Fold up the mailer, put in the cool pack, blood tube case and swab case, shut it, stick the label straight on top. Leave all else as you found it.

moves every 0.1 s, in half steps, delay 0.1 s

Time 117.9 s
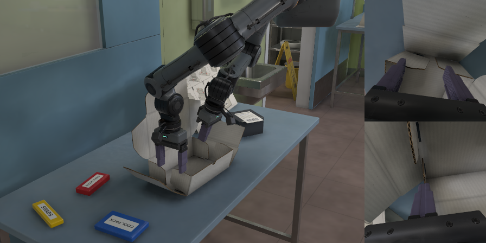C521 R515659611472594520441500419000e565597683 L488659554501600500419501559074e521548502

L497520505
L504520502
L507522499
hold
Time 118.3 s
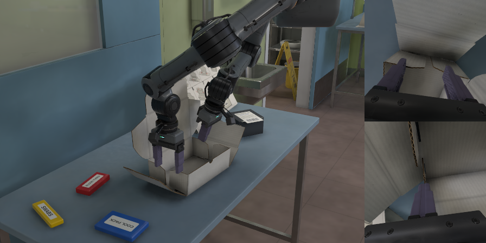C521 R515659610472594520441500419000e565597683 L486660556501600500419501559073e519549504

hold
R503486503500500500540 L510522498499500502495
R510466502498500499540
R539452496494502493540
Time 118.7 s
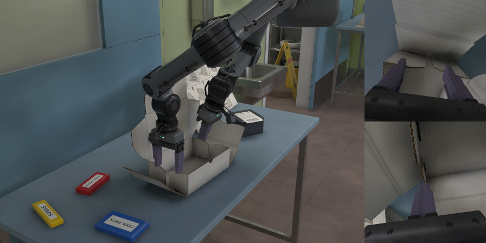C521 R515657611472594520441500419000e565597683 L486660556500600499419500559073e519550504

R571452495490502484540 L510524498
R580458517489502482540
R573466547490504484538e591512536
R566472566489502486500e598504545
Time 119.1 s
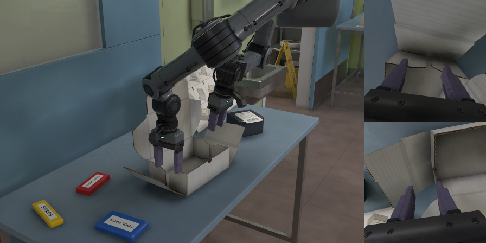C521 R528647613483598513440500420049e576599686 L486660556500600500419500559066e519550504

R565476574491502487500e599496548
R561486577491502487500e600488546
R562498575491502487500e604482542
R562512575492502488500e606474533
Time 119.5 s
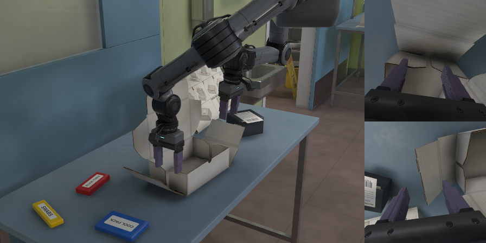C521 R542642628493600504439499421065e599599696 L486660556500600500419500559066e519550504

R557526568494502489500
R535556543497500492500
R510574511499500497500
R492548490
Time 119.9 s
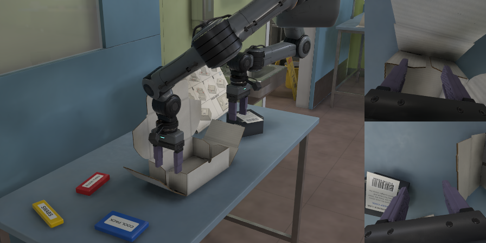C521 R551652640500600500438500421065e619593700 L486660556500600500419500559066e519550504

R483508479
R483484475
R483476475
R474468466
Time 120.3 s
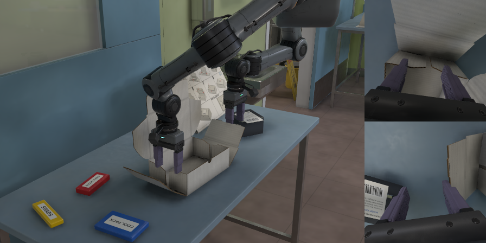C521 R547653635500600500438500422065e615595697 L486660556500600500419500559066e519550504

R465462453
R456462442
R454468437
R452480436
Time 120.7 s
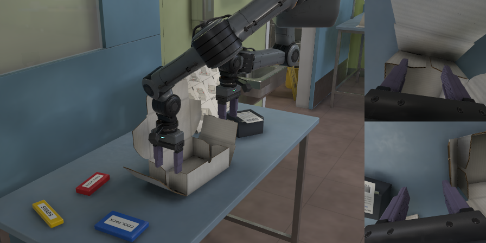C521 R538645624499600500438500422065e605599689 L486660556500600500419500559066e519550504

R452492436497500501500
R453510441490500507500
R458526448483500514500
R471542462476500518500
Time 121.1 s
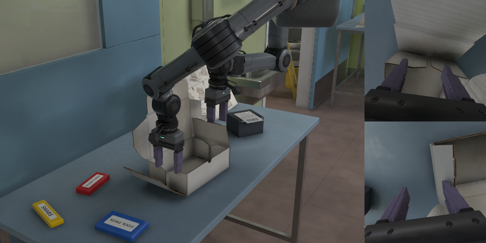C521 R527645610496600496438494422065e594601677 L486660556500600500419500559066e519550504

R485552475476500520500
R494558489476500520500
R497560492476500518500
R487546481486500511500
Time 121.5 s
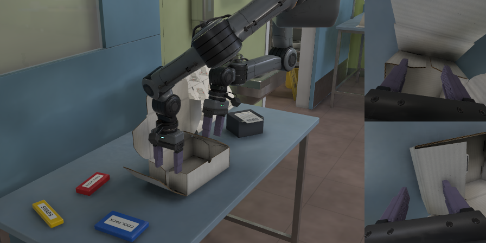C521 R523655605482596477441471425066e600601677 L486660556500600500419500559066e519550504

R476530467
R479526473510500493500
R495532491521500483500
R505536504526500477500
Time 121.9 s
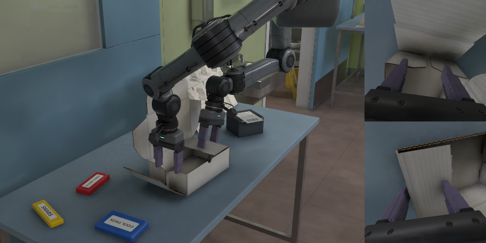C521 R518662599482596478441472425066e597601673 L486660556500600500419500559066e519550504

R508540510528500478500
R506540520524500480500
R504542528518500484500
R507542528511500490500
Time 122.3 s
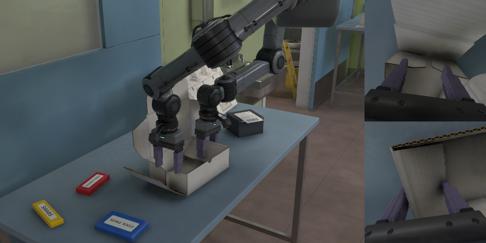C521 R519671602497600496438496422066e585601667 L486660556500600500419500559066e519550504

R513538524
R513524515
hold
R504502502
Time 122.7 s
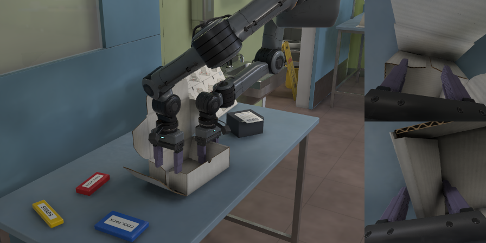C521 R520677605500600500438500422066e584601666 L486660556500600500419500559066e519550504

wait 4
R505502503
hold
hold
R505502503500500500460
R505504504500500500460
R505504504500500500460
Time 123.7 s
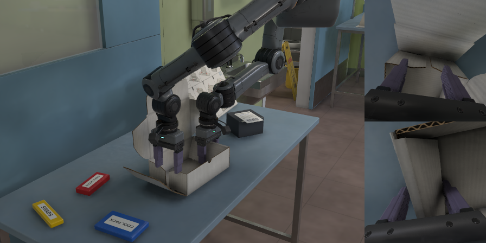C521 R520677605500600500438499422066e584601667 L486660556500600500419500559066e519550504

hold
R505502503501500498460 L512516499
R507504508503500497461 L512510497
R507504508503500499500 L510504498
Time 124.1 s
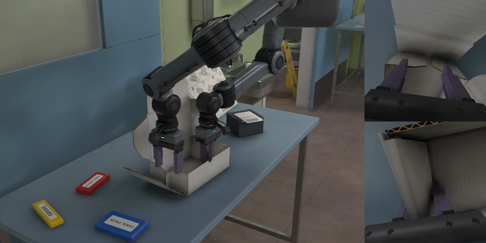C521 R520677605499600499438499422030e584601666 L486660556500600500419500559067e519550504

L508500497
R505502504 L505500498
L503502499
hold
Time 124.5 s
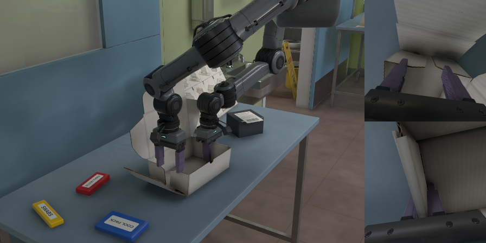C521 R521678606500600500438500422013e585601667 L487659556500600499419500559068e520549504

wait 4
R498500499
R496500498
hold
R497500497
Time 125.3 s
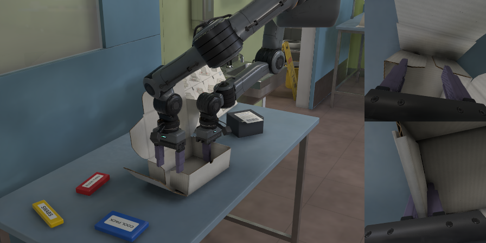C521 R521678606500600500438500421013e584601666 L487659556500600499419501559068e520549504

hold
hold
R500500500
R499498502505500504508
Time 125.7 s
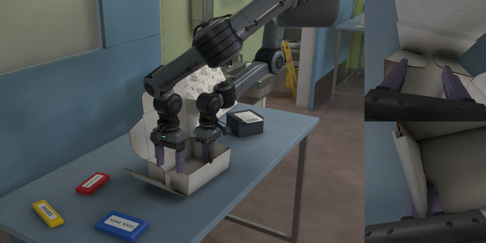C521 R520678605500600500438500422013e584601666 L487659556500600499419501559068e520549504

R495496502511500514500
R493496506520500524500
R490496507525500531500
R490496507523500531508
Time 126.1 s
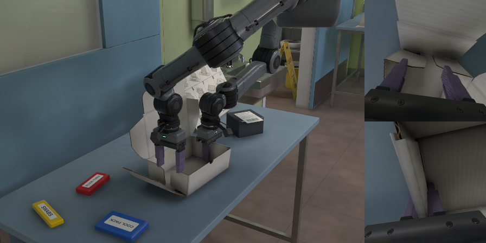C521 R520677606492599507438500422014e580600670 L487659556500600499419500559068e520549503

R493496506522498528500
R497500507520498524500
R497506507517498521500
R499512506512498517500
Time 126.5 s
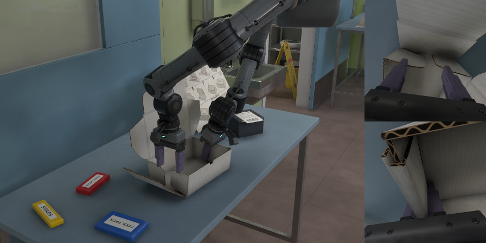C521 R518676607472593522437500422014e567598673 L487659556500600499419500559068e520549504

R505516504
hold
R507518503
hold
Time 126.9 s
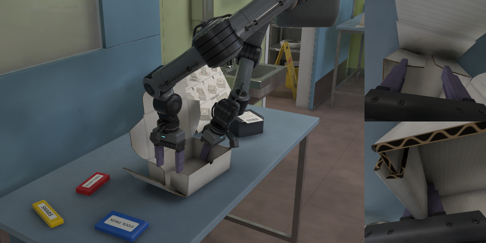C521 R517676608468591525437499422014e564597673 L487659556500600499419501559067e520549504

hold
R507518503506498505516
R507520503
R507522503
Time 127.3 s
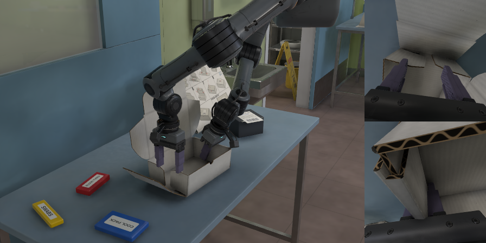C521 R517676608468591526437500422014e564597673 L487659556500600499419501559067e520549504

R509524504
R508524506
R510526507
hold
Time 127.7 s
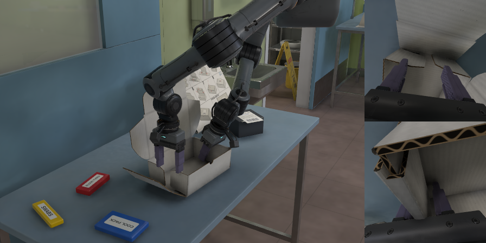C521 R517676607468591524438498422030e564597673 L487659556500600499419500559067e520549504

R509524509
R508514506
R506506505
R505506503
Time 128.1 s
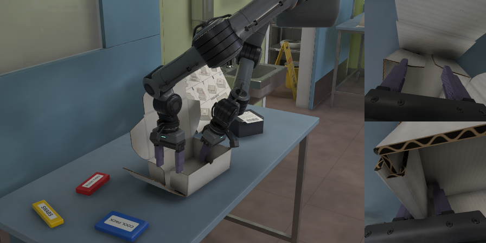C521 R517676607468591524438499422030e564597673 L487659556500600499419500559067e520550504

hold
R506508501
R506508501
hold
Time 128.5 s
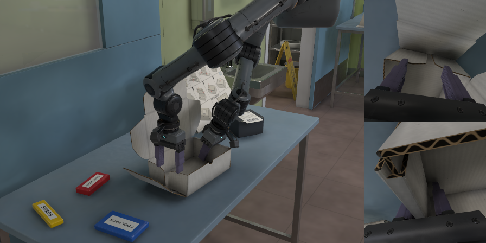C521 R517675608467591526438499422030e563596673 L487659556500600499419500559067e520549503

hold
L503488499
L503468499500498500500e498480490
L491460491500476500500e499478488
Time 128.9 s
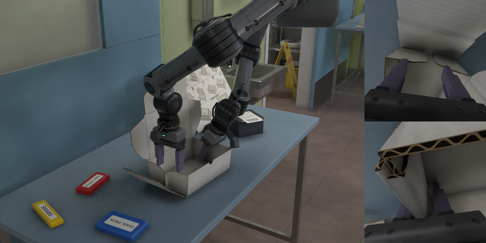C521 R517675608466590526438500422030e563596673 L487657556500600499419500559068e520549503

L477464483501446498500e503486488
L465468471501428498500e505490489
L458468458500422500500e506488487
L449470443500422500500e507486485
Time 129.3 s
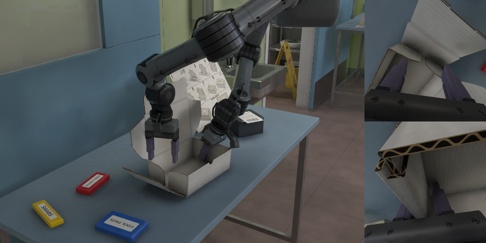C521 R517675608466590526438500422030e563596673 L481649551500600500402500520068e520545500

L442472431500424500500
L437476422500424500500
L437484418500424500500
L434498419500426500500
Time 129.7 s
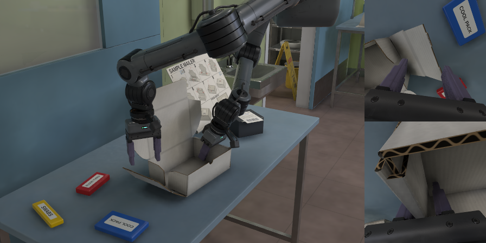C521 R517675608466590526438499422030e563596673 L467643536500600500408500462068e522543498

L436514420500430500500
L456546442500448500500
L481580474498472499500
L505568504497488501500
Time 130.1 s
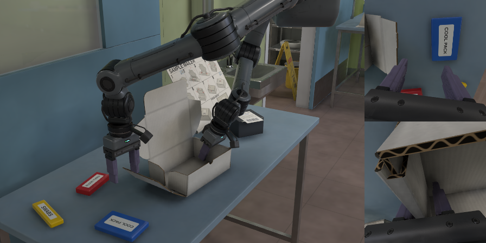C521 R517675608466590526438499422030e563596673 L455649521500600501434501425068e519545502

L518524519
L521492521
L523480526
L531470534
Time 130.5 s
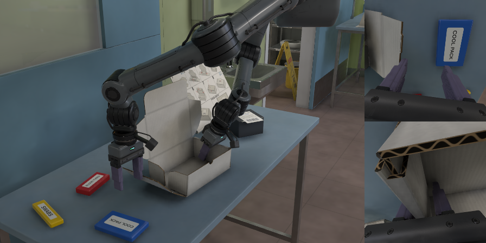C521 R517675608466590526438500422030e563596673 L458654525500600499436499423067e519549504

L539464544e513482473
L549466556e511484476
L555468563
L556478565
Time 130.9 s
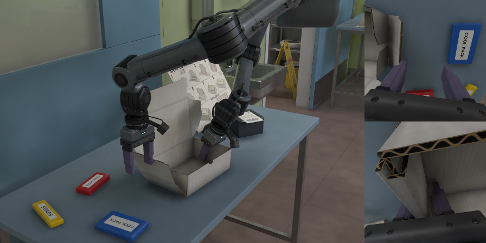C521 R517675608466590526438499422030e563596673 L467646535499600499436499423067e522546499

L557490564501500498500
L556506561508500493500
L550522558516500485500
L539538544522500481500
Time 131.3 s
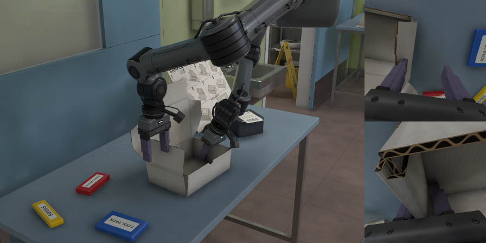C521 R517675608466590526438500422030e563596673 L478645549503600503436504423067e524547498

L526550530524500480500
L517556516524500480500
L511560510524500480500
L520550518517500486500
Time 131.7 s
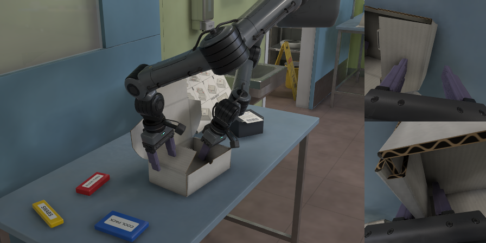C521 R517675608466590526438499422030e563596673 L483655555518596521439528426068e524553502

L531532532504500495497
L530528529493500506500
L517532516482502516500
L504534502475502521500e499506506
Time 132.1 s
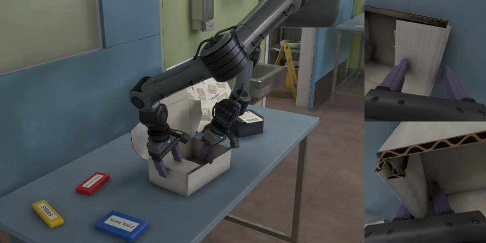C521 R517675608466590526438499422030e563596673 L488663561519595523439530426068e524558505

L498536495472500522500
L488540492475498521500
L478542496478500519500
L477542492486500511500
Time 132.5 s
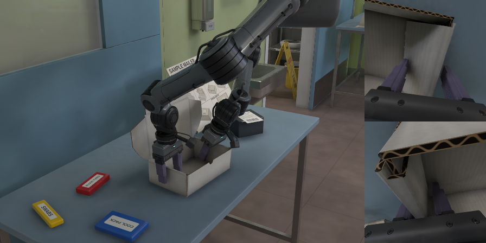C521 R517675608466590526438499422030e563596673 L486671560504600504436505423065e524561508

L482540487
L490528484
hold
hold
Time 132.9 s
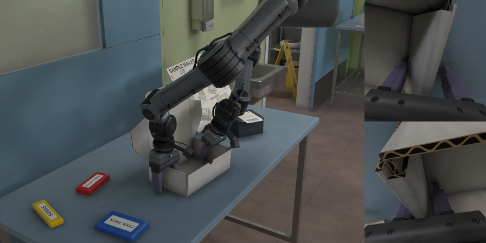C521 R517675608466590526438499422030e563596673 L483677558501600500436501423065e523564513

L501502498499500502460
L501504498499500502460
L501504498500500500460
L501502498498500499460
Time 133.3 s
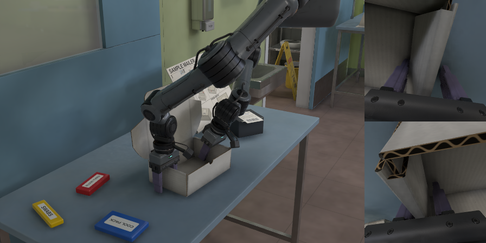C521 R517675608466590526438499422030e563596673 L483678558500600500436500423054e523564513

L495500491497500501460
L492500490499500502467
hold
hold
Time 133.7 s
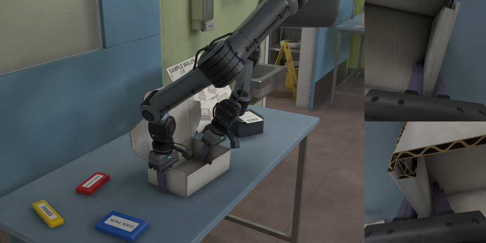C521 R517675607466590526438499422030e563596673 L482678557501600500436501423013e523564513

hold
L501500507508500510497
L498498510517500521500
L498498510522500528500
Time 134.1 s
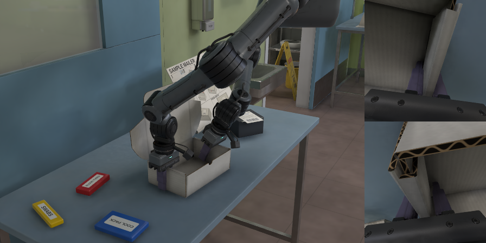C521 R517675607466590526438499422030e563596673 L482678558496600503436500423014e524564511

L495498511528500530508
L494500513529500533500
L498498508524500529500
L500502509520502524500
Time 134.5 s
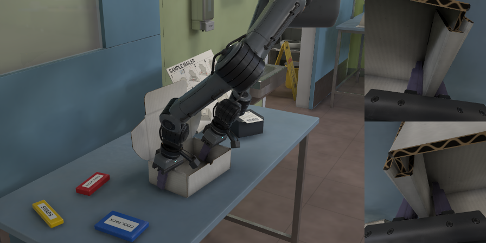C521 R517675607466590526438499422030e563596673 L480677559476595519437500423014e533563500

L503508508516502518500
L508514506510502511500
L512518503507502508500
hold
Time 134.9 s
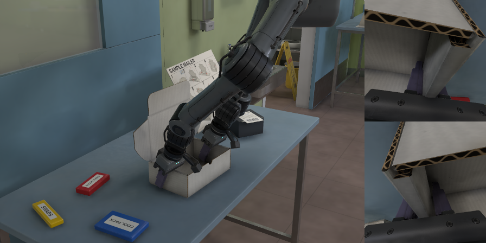C521 R517675607466590526438499422030e563596673 L479676560468591525437499423014e537563497

hold
L514520504506502505516
L514522504
L514524504
L515526505
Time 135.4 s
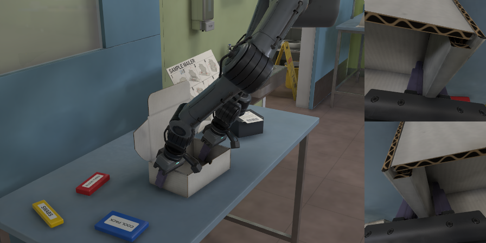C521 R517675607466590526438499422030e563596673 L479676560468591525437499423021e537563497

L516528503
hold
hold
hold
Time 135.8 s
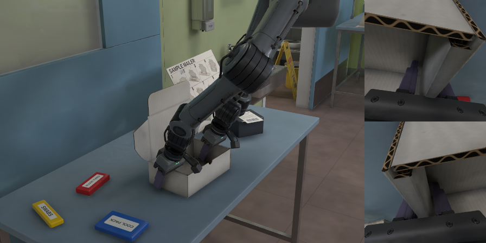C521 R517675607466590526438499422030e563596673 L479676560468591526436499423030e537563497

L513518501e504504500
L512510499e504498495
L512508499
hold
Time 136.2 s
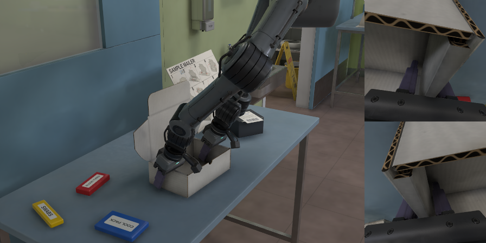C521 R517675607466590526438499422030e563596673 L479676561468591526436499423030e537563497

hold
R511500494495500491495 L518502491496498494495
R517492486490500484500 L525494483489494486500
R512492488492500490500 L513492491493496490500
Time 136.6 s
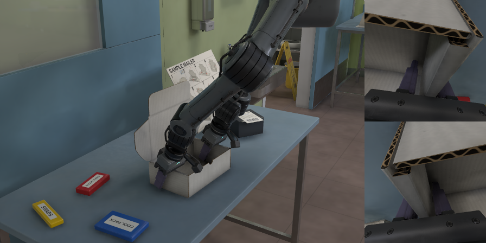C521 R518675607468592525438500422030e564597673 L481676559470592524437500423030e537562496

R500496496497500497500 L502496496
R498500499498500499495
R503502499500500500500 L500500500500500500495
R502502501500500500495
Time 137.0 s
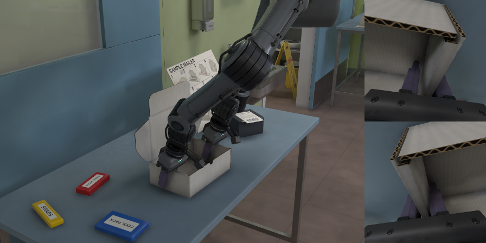C521 R519674605473594521438500422020e567598673 L482675558473594521438500422025e536561496

L500500500500500500495
R500500500500500500495
L500502500500500500495
hold
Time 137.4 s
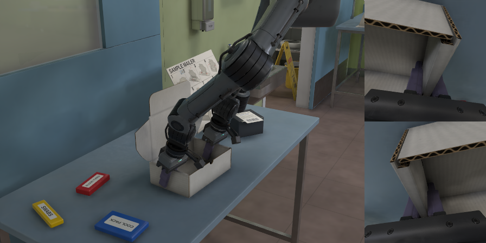C521 R520674605473594521438500421014e567598673 L482674558473594521438500421015e536561496

R491500505500494500500 L503502497500492500500
R481500513500482500496 L510502493500482500500
R470500521500474500500 L519502491500474500496
R465500523500468500500 L525502489500468500500
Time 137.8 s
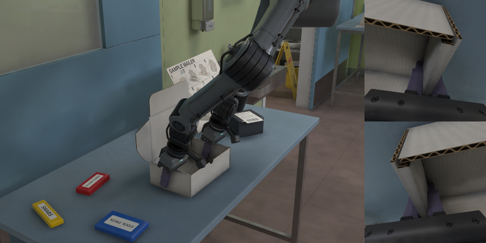C521 R518674606472594519443500418014e567598675 L483674557472594520443500418014e537561495

R461502522500466500500e493496534 L527502490500466500500
R460502519500466500500 L528502493500466500500
R461500517500468500500 L527502495500468500500
R467500514500472500500 L526502497500472500500
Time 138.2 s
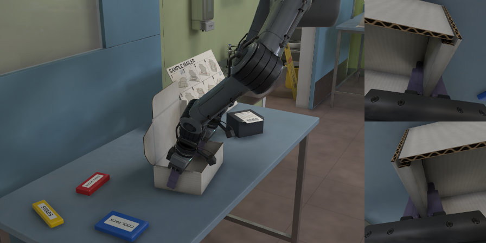C521 R509674611468594511467500406014e566597683 L489674555468594512466500406014e542563493

R477500507500482500500 L519502498500480500500
hold
hold
R500500500500500500518 L500502500500500500518
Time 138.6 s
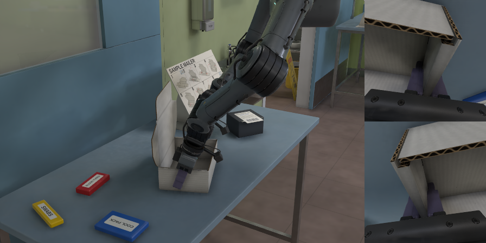C521 R504674613467594506481500402014e566597685 L493674554466594507481500402014e545564492

hold
hold
hold
hold
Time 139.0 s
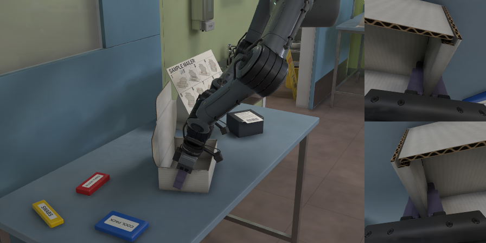C521 R504674613467594506481500402014e566597685 L493674554466594507481500402014e545564492

L499500502
hold
hold
R500494500 L498494499500500500540
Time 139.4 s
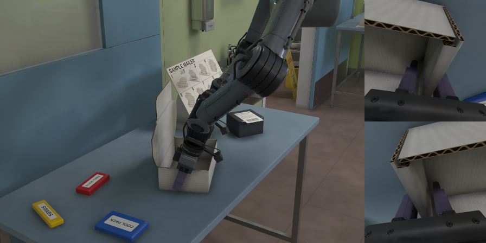C521 R504674613467594506481500402032e566597685 L493675555466594507481500402032e544564492

R500462500 L498462499500500500540e495478487
R500428500 L500426500500500500540e497462474
R498408499 L498406499498500499534e501456470
R506404501 L503406499e501460474
